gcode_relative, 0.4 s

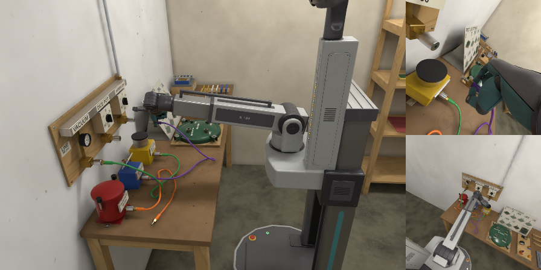R 695 -75 241, 6 -12 -99, 8 -99 12, 0, tips 18 36 103, 19 59 104, 7 33 70, -8 28 64, -17 31 56. Base. Camera 216 1264 925, 16 -86 -48, -99 -15 -6

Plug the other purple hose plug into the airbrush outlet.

G91 G1 X48.5 Y-12.5 Z3.9 A-0.7 B-0.2 C-3.4 S0.0
